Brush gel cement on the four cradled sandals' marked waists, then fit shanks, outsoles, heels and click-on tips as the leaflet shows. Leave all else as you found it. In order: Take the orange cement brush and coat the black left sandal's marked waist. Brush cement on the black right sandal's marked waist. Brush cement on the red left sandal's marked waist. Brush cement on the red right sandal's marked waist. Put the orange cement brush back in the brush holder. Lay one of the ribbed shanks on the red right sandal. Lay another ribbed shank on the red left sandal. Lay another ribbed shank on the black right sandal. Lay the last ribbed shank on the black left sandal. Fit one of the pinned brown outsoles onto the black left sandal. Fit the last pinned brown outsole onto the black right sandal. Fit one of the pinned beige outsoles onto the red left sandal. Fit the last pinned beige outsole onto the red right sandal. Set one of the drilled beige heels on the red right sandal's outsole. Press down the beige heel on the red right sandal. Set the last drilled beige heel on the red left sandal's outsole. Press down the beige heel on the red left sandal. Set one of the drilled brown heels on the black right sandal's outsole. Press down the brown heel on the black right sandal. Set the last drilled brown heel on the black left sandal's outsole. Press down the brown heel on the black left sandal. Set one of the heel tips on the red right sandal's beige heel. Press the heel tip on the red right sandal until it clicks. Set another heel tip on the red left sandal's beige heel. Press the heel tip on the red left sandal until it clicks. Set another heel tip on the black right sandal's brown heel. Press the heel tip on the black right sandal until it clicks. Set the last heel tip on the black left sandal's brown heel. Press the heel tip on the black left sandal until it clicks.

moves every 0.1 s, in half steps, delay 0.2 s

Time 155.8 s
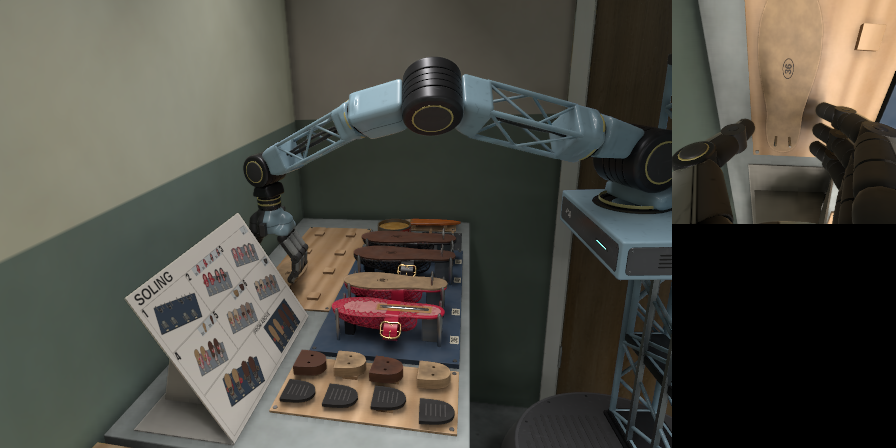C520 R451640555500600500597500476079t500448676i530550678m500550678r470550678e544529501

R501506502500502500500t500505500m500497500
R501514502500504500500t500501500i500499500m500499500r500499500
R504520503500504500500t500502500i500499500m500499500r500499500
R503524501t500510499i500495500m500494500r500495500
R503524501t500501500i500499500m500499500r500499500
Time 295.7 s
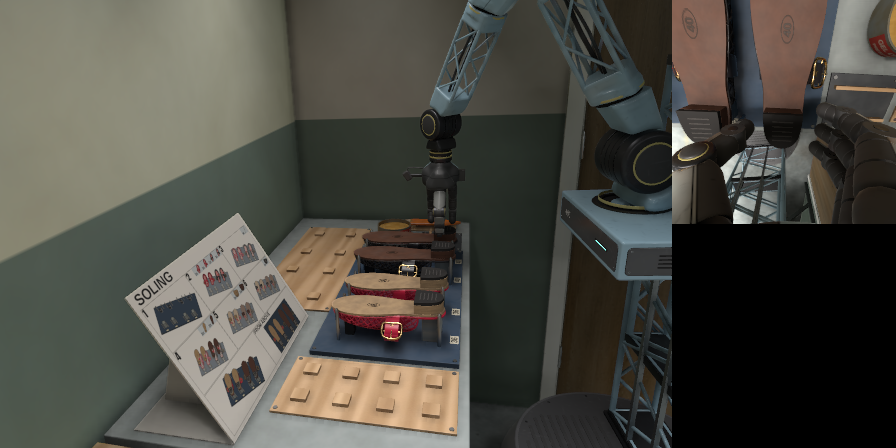C520 R566621585500600500524500597100t500437675i530554678m500560677r470555678e605458528

R541454578m500496500r500498500
R549458583t500504500
R550458585
R550458585500500500500
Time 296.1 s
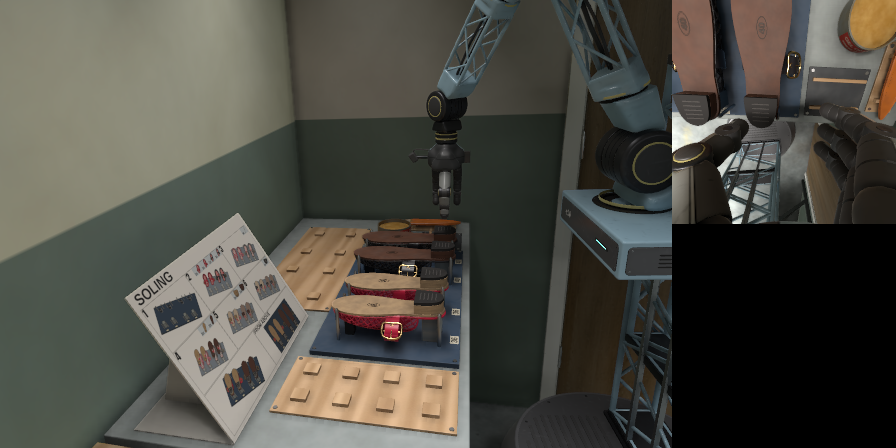C520 R573611598500600500524500597093t500441676i530555678m500557678r470556678e612455533

R550458585
R545464576
R535470561e501502515
R524480541
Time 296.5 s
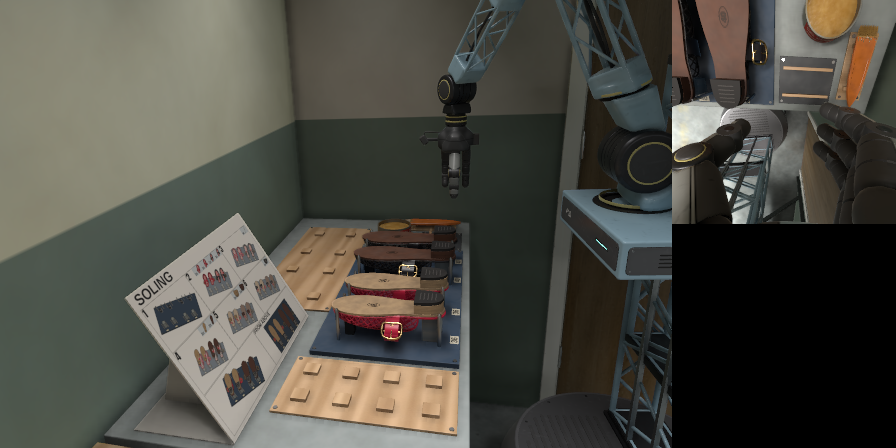C520 R583602615499600499525501597091t500442676i530555678m500556678r470556678e617454538

R512490523
R506498511
R501500502
hold
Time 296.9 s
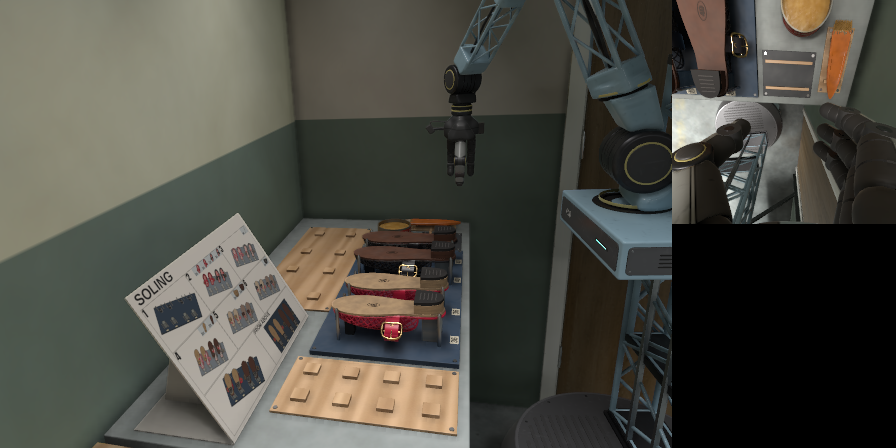C520 R587599622499600499525501597091t500442676i530555678m500556678r470556678e616454540

hold
hold
hold
hold
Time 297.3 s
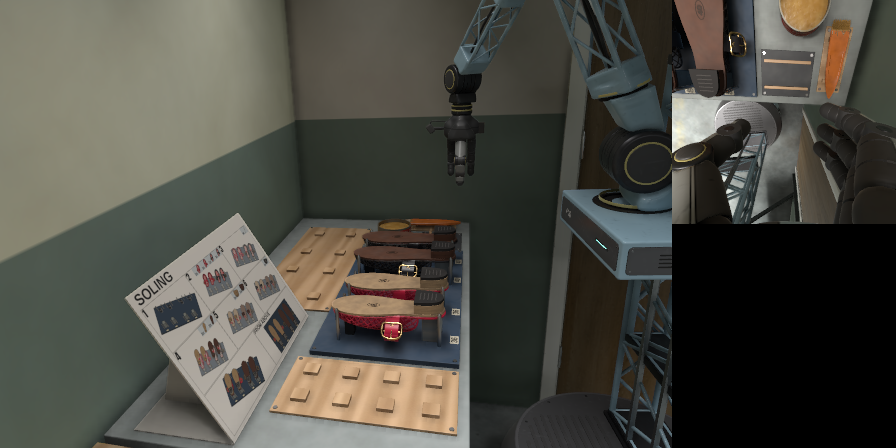C520 R587599622500600500524500597091t500442676i530555678m500556678r470556678e616454540

hold
hold
hold
hold
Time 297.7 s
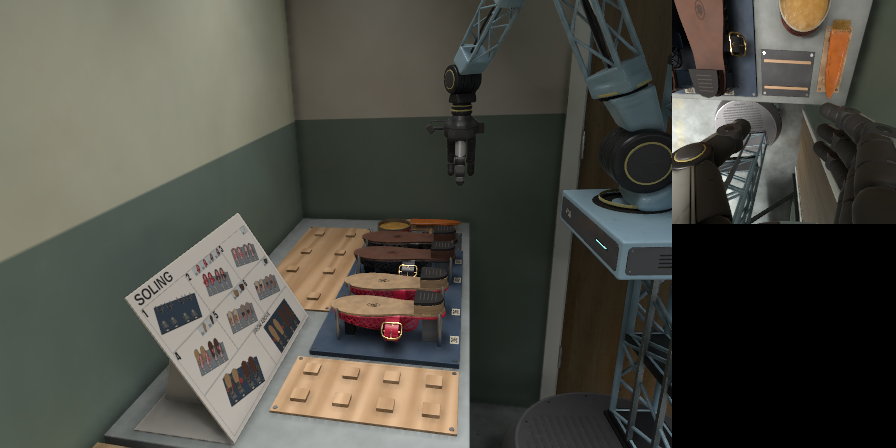C520 R587599622500600500525500597091t500442676i530555678m500556678r470556678e616454540

done
